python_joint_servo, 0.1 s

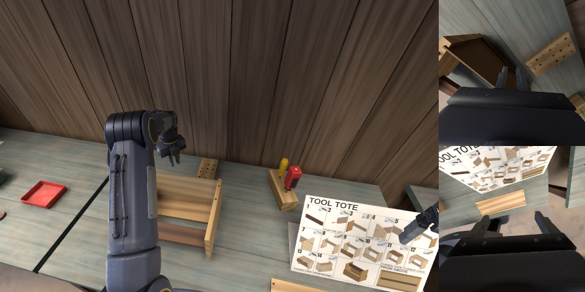R joints 16 5 12 99 -21 77 1, 390 -320 397, -1 0 -100, -1 -100 0, 100. L joints 16 49 -17 63 -6 61 33, 552 455 188, 0 0 -100, 84 -54 0, 17. Torso joints 590. Base. Head 23 42. Camera 50 33 850, 68 29 -67, 38 -92 0
right.servo_j([0.283, 0.081, 0.207, 1.720, -0.375, 1.337, 0.016])
right.gripper.move(0.100)
left.servo_j([0.284, 0.847, -0.293, 1.106, -0.107, 1.056, 0.579])
left.gripper.move(0.017)
torso.move(0.590)
base.move(0.000, 0.000, 0.000)
head.move(0.395, 0.734)

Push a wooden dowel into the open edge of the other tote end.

left.servo_j([0.199, 0.959, -0.342, 1.070, -0.052, 1.013, 0.877])
left.gripper.move(0.020)
